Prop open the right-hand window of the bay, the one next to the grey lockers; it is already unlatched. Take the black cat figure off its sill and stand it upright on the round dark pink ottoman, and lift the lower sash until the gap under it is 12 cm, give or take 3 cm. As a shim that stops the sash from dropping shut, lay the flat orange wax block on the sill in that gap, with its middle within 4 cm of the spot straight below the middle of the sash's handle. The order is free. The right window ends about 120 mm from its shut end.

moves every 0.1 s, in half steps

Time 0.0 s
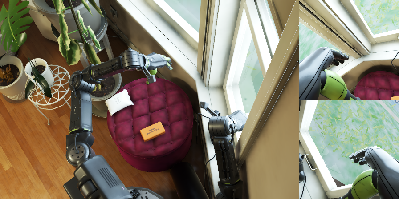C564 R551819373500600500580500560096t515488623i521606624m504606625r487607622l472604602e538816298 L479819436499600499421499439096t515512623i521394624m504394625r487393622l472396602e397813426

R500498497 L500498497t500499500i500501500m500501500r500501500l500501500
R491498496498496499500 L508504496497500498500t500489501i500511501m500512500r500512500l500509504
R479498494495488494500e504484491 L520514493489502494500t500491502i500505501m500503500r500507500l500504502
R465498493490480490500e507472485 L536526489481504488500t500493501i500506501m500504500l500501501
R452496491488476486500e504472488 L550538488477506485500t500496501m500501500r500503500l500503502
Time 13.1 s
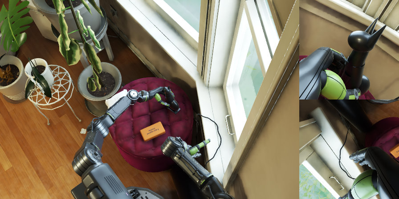C564 R523866369583538542467593483096t515488623i521606624m504606625r487607622l472604602e534815297 L486943465577550461454500411042t515484625i520428625m503426625r488428621l472431609e397895405

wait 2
L500496497t501482497i500509498m501506499r500502500
Lt501500500i500501500m500501500r499500500
Lt500502500i500498500m500498500r500498500l500498500
Lt500503500i500496500m500496500r500496500l500495500
L498496499t501508500i500489500m500489500r500490500l500484500
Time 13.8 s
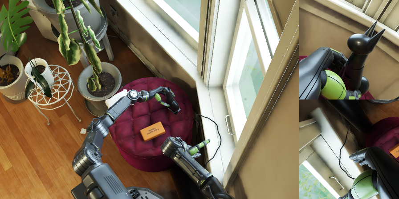C564 R523866369583537542467593483096t515488623i521606624m504606625r487607622l472604602e534815297 L486942465577550461455500411047t515487625i520426625m503424626r488426622l472429609e397895405

Lt501512499i500486500m501487500r500487500l500483501
Lt500507500i500490500m501491500l501488500
Lt500502500r500494500
Lt500498500i501499500l501498499
Lt500498500
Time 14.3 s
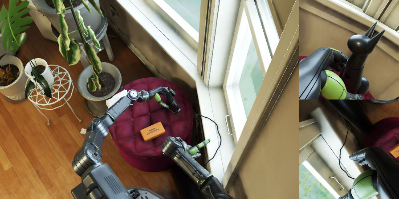C564 R523866369583537542467593483096t515488623i521606624m504606625r487607622l472604602e534815297 L486943465577550461455500411067t515495624i521413625m504412626r488412622l473415610e397895405

R504506505502502497500 L492488501l499496499e487492507
R511518518503506492500 L476474509l499496499
R519530532505510486500 L458458518
R522538540506512482500 L449444524
R524542541506512482500 L446434524503502500500
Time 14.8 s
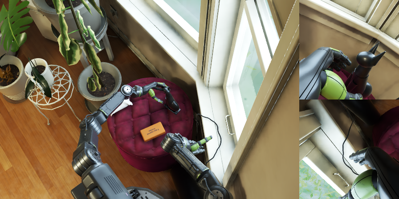C564 R528873376589527536476596489096t515488623i521606624m504606625r487607622l472604602e531819304 L477933470577550461455501411067t515494625i521413625m504412626r488412622l472411609e389891407

R524542541508512483500 L450428522506502499500
R527542541508510483500 L459418517512504497500
R528542542508510483500e482558537 L472404511520508493500
R531540536507510485500e487574530 L483394502527510491500e461466508
R533538530506508489500e489570524 L494394495532512491500
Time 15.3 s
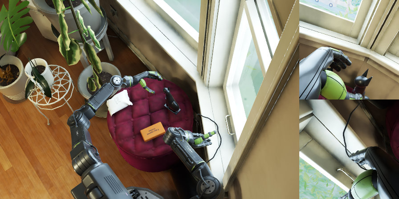C564 R536884387595511528490599496096t515488623i521606624m504606625r487607622l472604602e525832314 L469909474577553466450518415067t515494625i521413625m504412626r488412622l472411609e377882410

R535530524504504491500e494554511 L505400486534512491500
R535530519502502494500e497552508 L517414478536512489500
R535526514e499548502 L528432466534512488500e498504499
R530522510501500498500e501544498 L542450454533512490500e508516493
R522512504e501530496 L556464442534512491500e518528489
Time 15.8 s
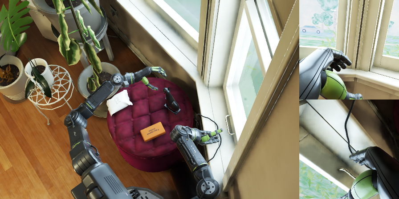C564 R545892392596507526493600498096t515488623i521606624m504606625r487607622l472604602e524845316 L477891467579556474444548432067t515494625i521413625m504412626r488412622l472411609e373880410

R510506500 L569482432536510489500e528538486
L576488427534510488500e534540485
L578492424534512488500e541542486
L578494424533512490500e548542484
L578494424534512491500e553542483
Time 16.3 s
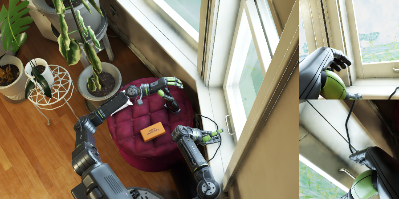C564 R545892392596507526494600498096t515488623i521606624m504606625r487607622l472604602e524847316 L498889448581556484443571458067t515494625i521413625m504412626r488412622l472411609e383890406

L578492424536512489500e557540481
L577494425534510488500e560536480
L580496425533510490500
L580498425534512491500
L581502433532510491500
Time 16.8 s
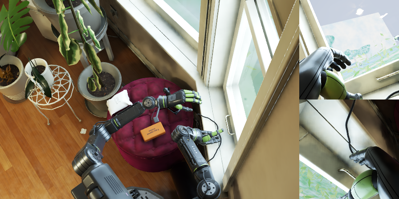C564 R545892392596507526494600498096t515488623i521606624m504606625r487607622l472604602e524847316 L518888430584553492447583487067t515494625i521413625m504412626r488412622l472411609e400899401

L582512445526508492500
L581522456518506493500
L579530469511504496500
L567530481507502498500
L548524489
